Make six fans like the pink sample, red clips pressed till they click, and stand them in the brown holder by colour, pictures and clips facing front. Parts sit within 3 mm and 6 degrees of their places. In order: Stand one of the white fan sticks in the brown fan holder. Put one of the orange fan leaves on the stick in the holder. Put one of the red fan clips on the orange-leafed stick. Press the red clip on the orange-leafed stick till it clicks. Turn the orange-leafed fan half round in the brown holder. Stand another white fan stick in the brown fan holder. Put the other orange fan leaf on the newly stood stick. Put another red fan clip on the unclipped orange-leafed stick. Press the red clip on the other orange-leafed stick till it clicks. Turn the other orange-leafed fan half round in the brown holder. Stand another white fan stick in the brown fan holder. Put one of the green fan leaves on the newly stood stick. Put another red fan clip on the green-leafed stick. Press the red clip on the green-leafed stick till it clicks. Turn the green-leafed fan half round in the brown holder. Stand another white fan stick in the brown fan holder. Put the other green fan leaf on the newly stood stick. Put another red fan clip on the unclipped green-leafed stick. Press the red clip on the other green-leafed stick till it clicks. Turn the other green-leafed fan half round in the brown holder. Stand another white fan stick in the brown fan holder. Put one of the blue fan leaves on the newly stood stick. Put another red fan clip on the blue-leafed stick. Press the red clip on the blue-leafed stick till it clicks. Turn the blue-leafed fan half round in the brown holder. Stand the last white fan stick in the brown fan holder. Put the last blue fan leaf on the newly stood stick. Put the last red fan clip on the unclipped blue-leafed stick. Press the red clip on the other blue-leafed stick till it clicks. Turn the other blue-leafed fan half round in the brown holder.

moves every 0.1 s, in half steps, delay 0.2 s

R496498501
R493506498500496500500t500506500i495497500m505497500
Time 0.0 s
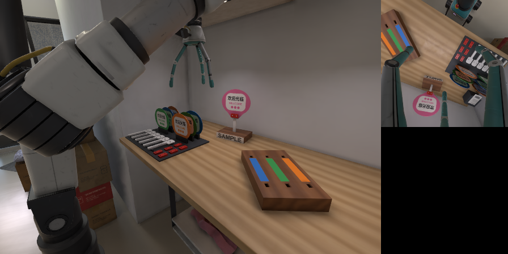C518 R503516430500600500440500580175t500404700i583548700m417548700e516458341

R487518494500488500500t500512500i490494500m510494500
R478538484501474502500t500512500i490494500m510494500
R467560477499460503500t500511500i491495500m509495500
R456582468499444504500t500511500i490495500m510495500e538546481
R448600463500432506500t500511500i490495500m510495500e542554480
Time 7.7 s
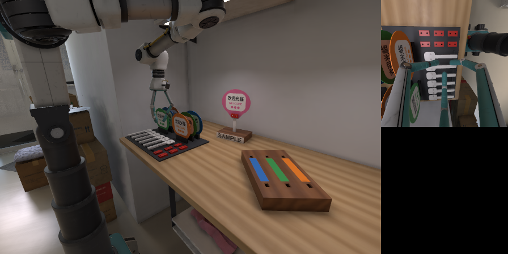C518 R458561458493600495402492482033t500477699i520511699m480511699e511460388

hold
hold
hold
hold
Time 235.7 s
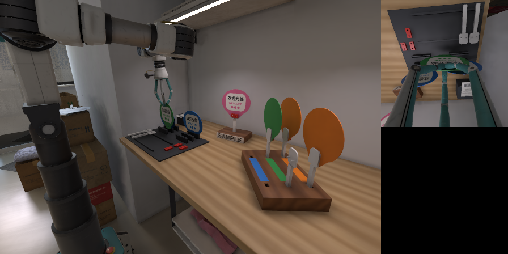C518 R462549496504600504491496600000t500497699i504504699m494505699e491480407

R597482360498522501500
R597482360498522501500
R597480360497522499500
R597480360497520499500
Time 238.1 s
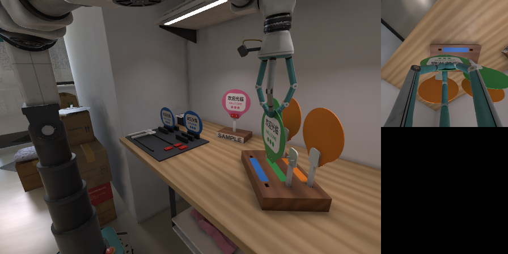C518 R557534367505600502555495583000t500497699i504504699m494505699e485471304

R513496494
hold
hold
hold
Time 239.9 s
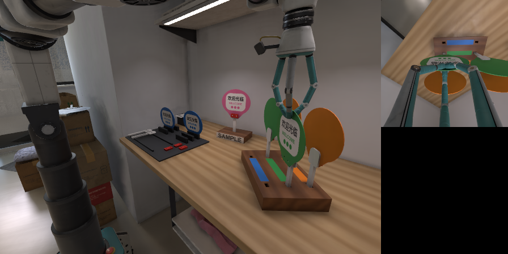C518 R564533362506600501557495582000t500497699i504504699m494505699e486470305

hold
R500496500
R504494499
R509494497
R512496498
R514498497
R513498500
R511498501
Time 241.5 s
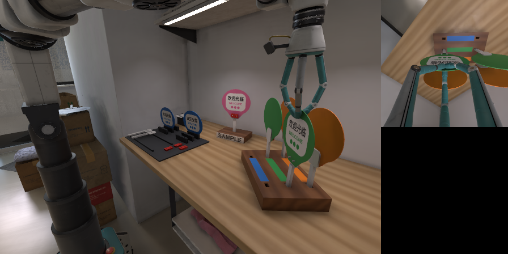C518 R569533361506600501557495582000t500497699i504504699m494505699e488470309

R504496501
hold
hold
hold
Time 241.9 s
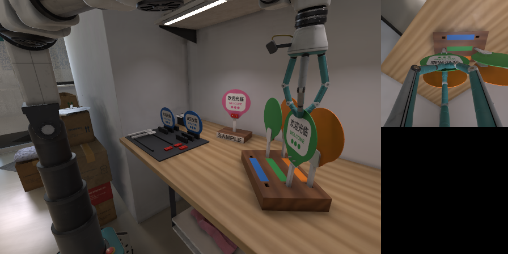C518 R571533362506600501557495582000t500497699i504504699m494505699e489470310

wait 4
Rt500507497i492495496m509494496
Rt500501500i500500501m500500501
Rt500499500i501500500m499500500
Rt500498500i501501500m499501500
Rt500498499i501501499m499501499
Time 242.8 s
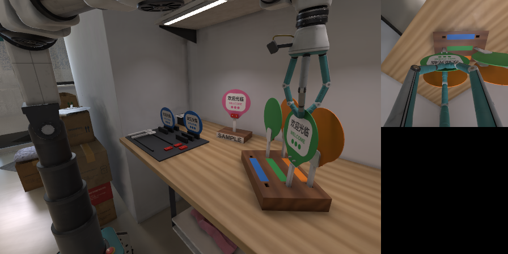C518 R571533361506600501557495582001t500496699i506504700m492506700e489470310

Rt500498499i502501499m498501499
Rt500490500i507504500m493503499
Rt500490501i507503500m493503500
Rm496502501
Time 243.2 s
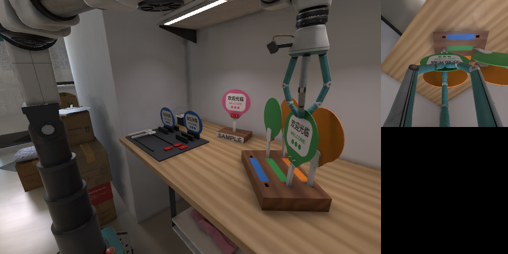C518 R571533361506600501557495582006t500493699i507505699m490507699e489470310

Rm500500501
Rt500499500m501499500
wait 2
R498476501
R496456501t500497500i503501500m498501500
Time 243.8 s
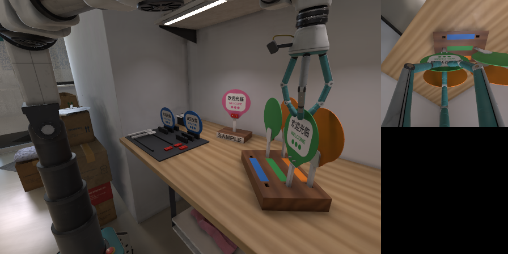C518 R571533361506600501557495582020t500484700i514508699m486508699e489470310

R493438504500496500500t500493500i507504500m494504500
R482434510498492501500t500493500
R463454529498482501500
R441480549498472501500
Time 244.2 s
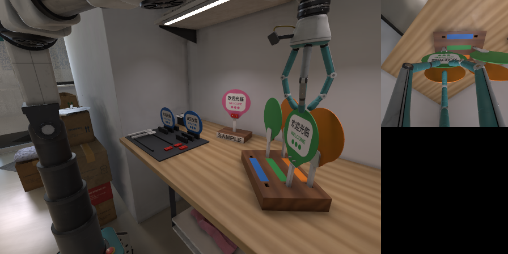C518 R571527362506600502556495582029t500479700i518511699m482511699e489470311

R414514571498458501500m499500500
R395540583498450501500
R384556594498444501500e490506482
R377564598499442503500
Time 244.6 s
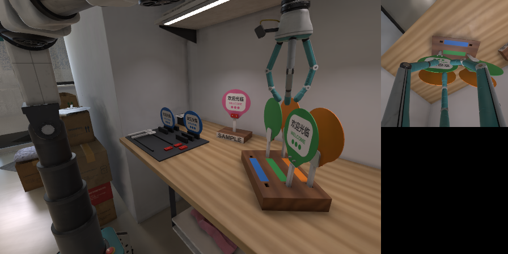C518 R562525369506600501543496590035t500476700i521512699m480512700e489469310

R376566602499440503500
R374566603499440503500
R374566603499438503500
R374564603499438503500
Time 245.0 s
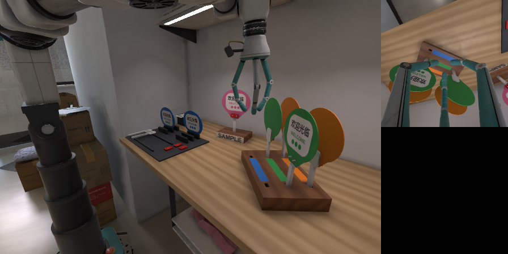C518 R544535385505600502512498599035t500476700i521512699m479512700e488470308

R373566601499438503500e520520535
R373566601499440503500e526518546
R375568600499440503500
R376568602499440503500
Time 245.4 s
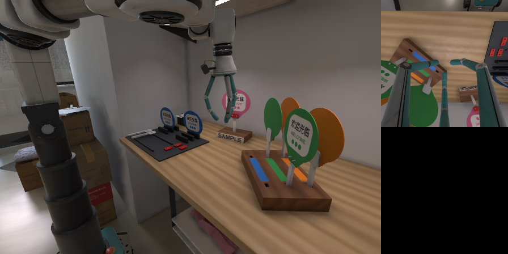C518 R525546401504600502479499598035t500476700i521512699m479512700e490473312

R378568602499440503500
R377570600499440503500
R377572600498442501500
R375570600498440501500
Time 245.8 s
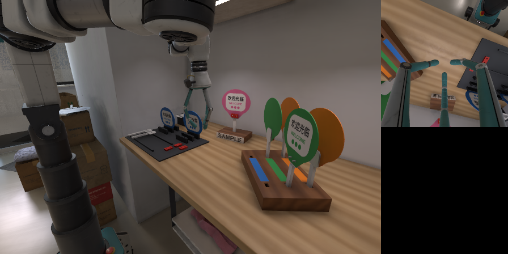C518 R506557417502600501449500586035t500476700i521512699m479512700e495478323

R376570602498440501500e521548613
R376566602499440503500
R381568599499442503500
R387570590499446503500
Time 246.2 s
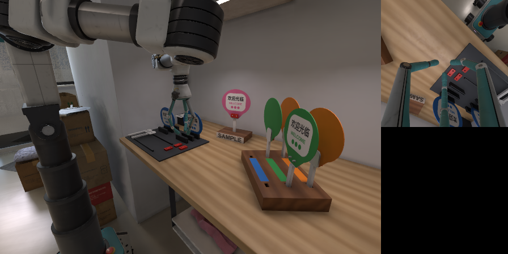C518 R487568432501600500424501565035t500476700i521512699m479512700e500485340

R406572573500456500500
R427570558500466500500
R453562537502478499500
R473550520
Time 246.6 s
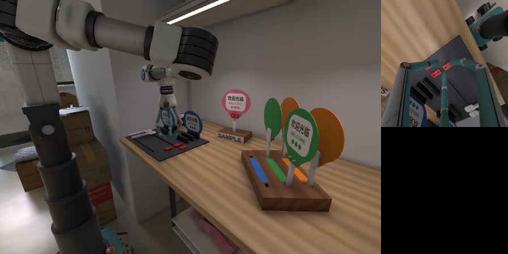C518 R470579446500600499409501541035t500476700i521512699m479512700e500494360

R487532506
hold
hold
R496498501500500500500
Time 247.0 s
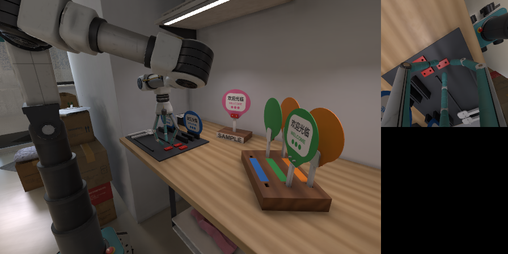C518 R466587450500600500406500534035t500476700i521512699m479512700e499499366

R498498501
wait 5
R498498501
hold
hold
R498512501
R498524501
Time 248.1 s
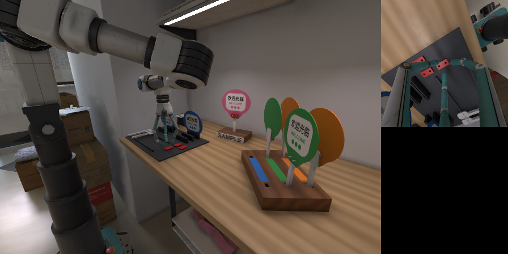C518 R466588450500600500406500534035t500476700i521512699m479512700e499500366

R498532501
R498532501
R496528501
R496524499
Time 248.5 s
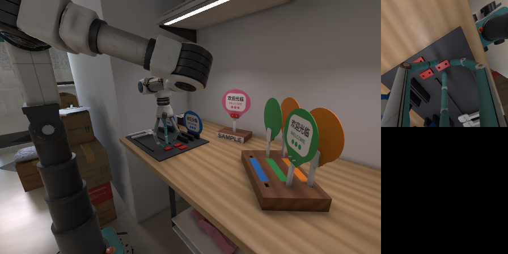C518 R466591450500600500406500534035t500476700i521512699m479512700e498501366

R496516501
Re501496496
hold
hold
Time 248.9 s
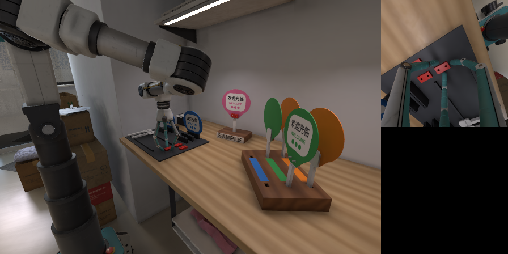C518 R466595450500600500406500534035t500476700i521512699m480512699e497503367

hold
Rt500503500i498499500m502499500
Rt500505500i497498500m504498500
hold
Rt500505500i497498500m504498500
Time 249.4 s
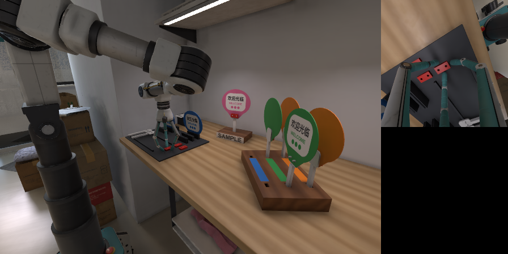C518 R466595450500600500406500534033t500477700i520512699m480512699e497503367

Rt500505500i497498500m504498500
Rt500505500i497498500
Rt500501500i499499500m501499500
Rt500507497i491495497m509494497
Rt500513495i484491494m516490494
Rt500517494i480488492m521487492
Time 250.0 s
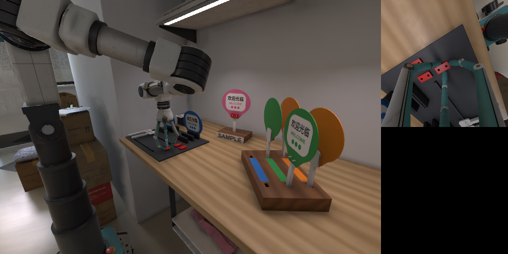C518 R466595450500600500406500534025t500482700i517510700m484510700e497503367

R497496499500500500500m521488492
R497482499t500515495
R497468499
R498456501t500510497i488494496m513491495
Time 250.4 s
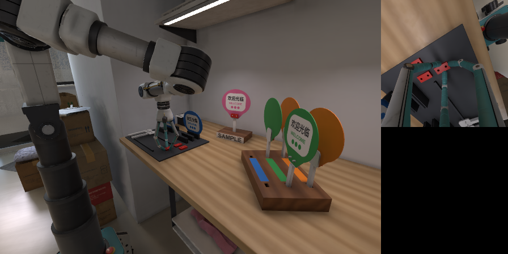C518 R466595450500600500406500534021t500484699i514509699m485509699e497503367

R497460499m513490495
R497470499
hold
R498492501
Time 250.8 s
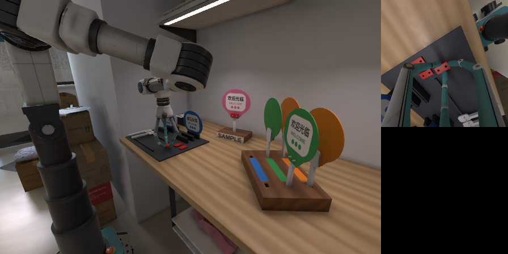C518 R466590450500600500406500534021t500484699i515509699m485510699e498501366

hold
hold
R499478498
R506460492499498496500
R525448473494494487500
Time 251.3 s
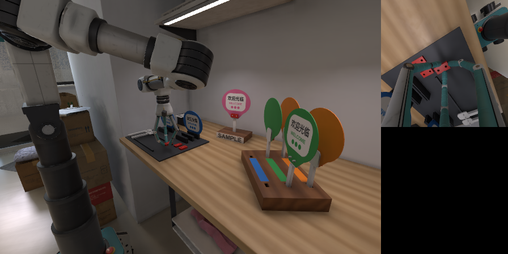C518 R466588450500600500406500534021t500484699i514509699m485509699e498500366

R545452451488488477500e512460479
R572462424481482462500e513458468
R592472404476478453500i487492495m515490494e510462461
R604480389474474447500t500510497i489493495m514490494e506470449
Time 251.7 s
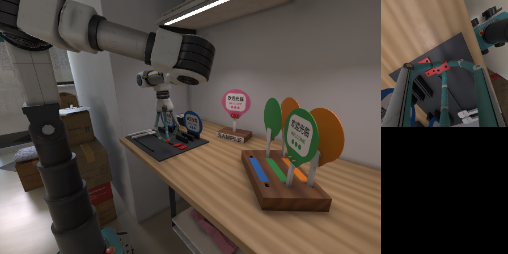C518 R470582447505600498405505532021t500484699i514509699m485509699e500496365

R611484383473474444500i487492495m515490494e504476442
R612484381473472444500t500512496i485491494m517488493
R612484381472474442500t500514496i483490494m519487492
R611484379472474442500t500515495i482490493m520487491
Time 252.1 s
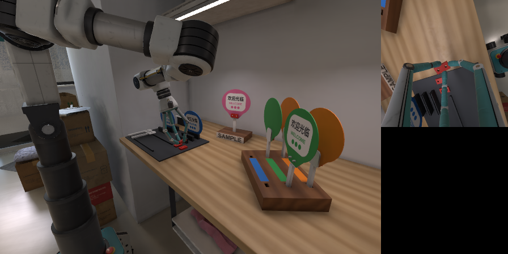C518 R487578430531594488407533517021t500484699i515509698m485509699e501491358

R611486377472474442500t500513496i484491494m518488492
R610486375472474442500t500515495i483490493m520487491e486490414
R610486375472474442500e478500402
R610486375473472444500e463514384
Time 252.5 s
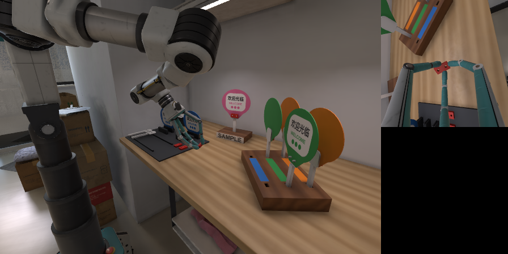C518 R507575411560578482421561497021t500484699i514509698m485509699e500489346

R609486371473472444500t500509497i489494496m513490494e447528366
R609484367473472444500t500511496i487492495m515489493e437524361
R607482365472472442500t500513496i484491494m517487492e436510370
R606480370473474444500t500515495i482490493m520487491e443496391
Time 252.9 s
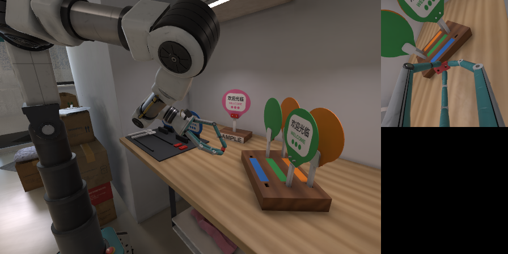C518 R527572391583554483444579477021t500484699i514509698m485509699e496491329

R603482379474474447500m519487492e452486413
R600484401479478456500e462490437
R592488423485482467500t500510497i489494496m513490495e476488460
R577492451491490480500e487494479
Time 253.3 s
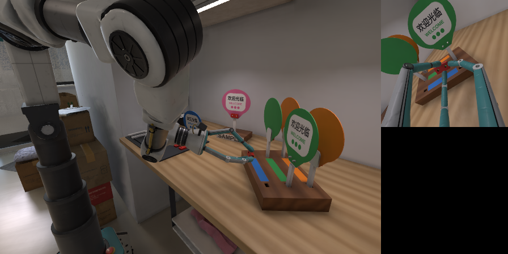C518 R545568371596525490473587459021t500483699i514508698m485509699e487492311

R556496473494494489500
R534496489
hold
hold
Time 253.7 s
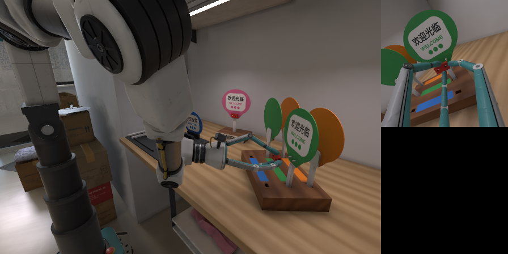C518 R559566361599510496489587452021t500483699i514509698m485509699e484490306

hold
hold
hold
hold
hold
